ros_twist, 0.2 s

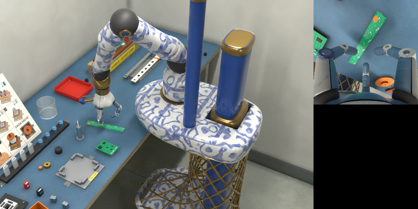R 329 168 41, -1 -1 -100, 22 -97 1, 44, tips 0 -30 133, 26 15 133, -26 15 133. Base. Camera -530 1265 1275, 37 -67 -64, -87 -48 0

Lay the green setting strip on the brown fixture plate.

twist: {linear: {x: -0.007, y: 0.008, z: -0.005}, angular: {x: 0.01, y: 0.00, z: -0.06}}
gripper: {position: 0.043}
thumb: {thumb_x: 0.000, thumb_y: 0.000, thumb_z: 0.000}
index: {index_x: 0.000, index_y: 0.000, index_z: 0.000}
middle: {middle_x: 0.000, middle_y: 0.000, middle_z: 0.000}
cmd_vel: {linear: {x: 0.000, y: 0.000}, angular: {z: 0.00}}
